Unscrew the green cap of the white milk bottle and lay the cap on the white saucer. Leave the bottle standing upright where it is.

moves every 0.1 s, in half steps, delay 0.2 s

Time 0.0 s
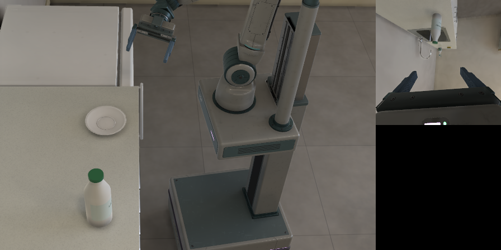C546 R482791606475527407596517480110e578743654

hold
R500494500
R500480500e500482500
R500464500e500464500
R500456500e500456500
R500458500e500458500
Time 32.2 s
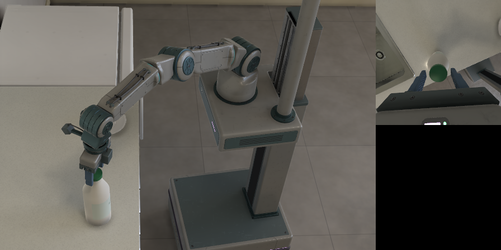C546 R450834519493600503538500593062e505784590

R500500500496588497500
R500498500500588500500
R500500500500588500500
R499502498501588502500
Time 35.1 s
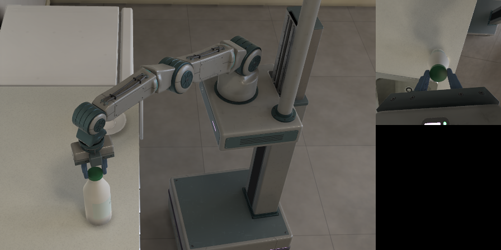C546 R451833519500600501590500543043e504794585

R496546493503392492500e488516506
R497546495503392492500e487518505
R497546495501392493500
R498546496504392494500
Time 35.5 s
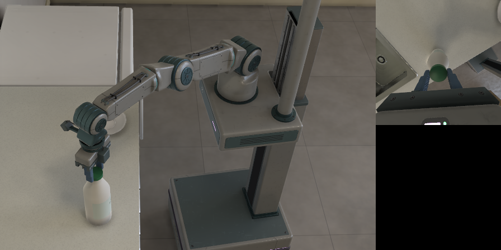C546 R450833519499600501534500594043e503793586

R498546496505392493500
R498546496504392491500
R498546496504392494500
R498546496504392494500
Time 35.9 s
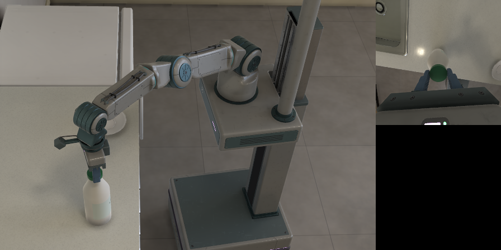C546 R450833519498600500457499590043e502792587

R498546496504392494500
R498546496504392496500
R498546496504392494500
R498546496505392493500
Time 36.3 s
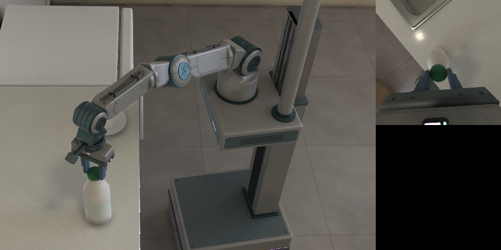C546 R450833519499600499406499533043e502792588

R498544496504392496500
R497544495504392496500
R497544495504392496500
R497544495504392496500
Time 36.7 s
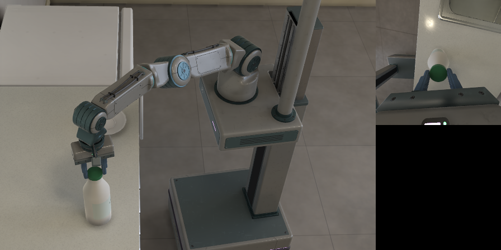C546 R451833519499600499410499457043e501792588

R498544496504392496500
R496544496504394496500
R496544496504394496500
R497544495504398496500
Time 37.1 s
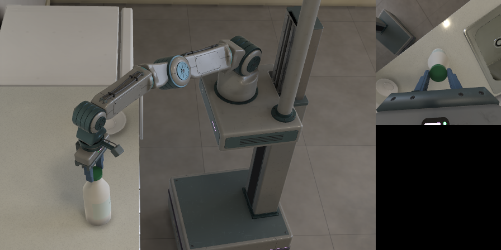C546 R451833519500600499467499406043e501793588

R497544495504406496500
R497544495504432496500
R498540496504460496500
R499522498504482498500
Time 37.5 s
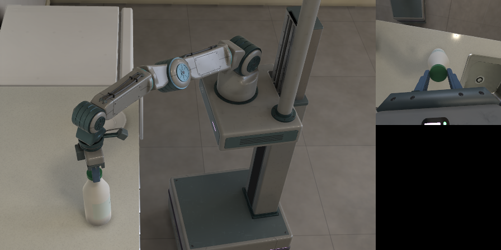C546 R450833519500600499538499408043e501795587

R500502500502494499500
R503488501
R504478503
R504474504
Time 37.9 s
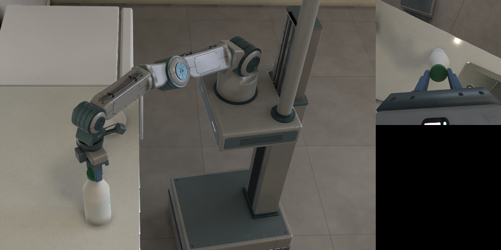C546 R450832519500600500554500416043e501793588

R502482504
R501490502
hold
hold
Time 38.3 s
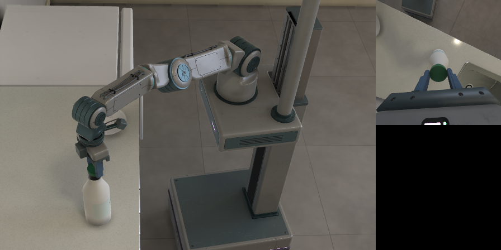C546 R451828520501600500554500416043e503794586

hold
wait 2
R496498504494502505500e473442561
R495498512489502510500
R497492524486504512500
